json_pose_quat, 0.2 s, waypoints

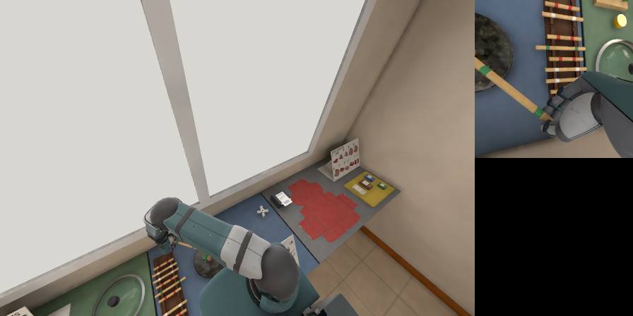R 509 290 172, 47 -39 -79, -55 57 -61, 7, tips 15 35 124, 24 58 125, 7 57 125. Base. Camera 13 133 1166, 65 -35 -67, -48 -88 0
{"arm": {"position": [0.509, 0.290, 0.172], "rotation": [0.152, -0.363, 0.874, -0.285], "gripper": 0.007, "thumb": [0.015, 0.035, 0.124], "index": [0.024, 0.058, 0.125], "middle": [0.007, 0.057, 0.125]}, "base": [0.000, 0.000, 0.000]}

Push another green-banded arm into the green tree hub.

{"arm": {"position": [0.508, 0.289, 0.172], "rotation": [0.151, -0.361, 0.875, -0.285], "gripper": 0.000, "thumb": [0.016, 0.046, 0.121], "index": [0.023, 0.052, 0.124], "middle": [0.006, 0.052, 0.123]}}
